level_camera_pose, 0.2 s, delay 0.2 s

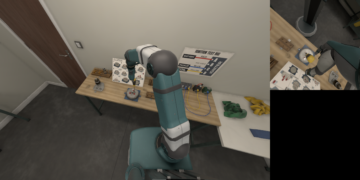R -8 586 572, 16 80 58, -22 60 -77, 45, tips 15 6 124, 15 88 125, 6 43 74. Base. Head 1 54. Camera 925, 0 81 59, 100 0 0
R498647393516580558478560423045t500500500i500500500m500500500 B500500500 E500500

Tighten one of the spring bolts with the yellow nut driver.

R499647393488580559516560422044i500501500 E499500
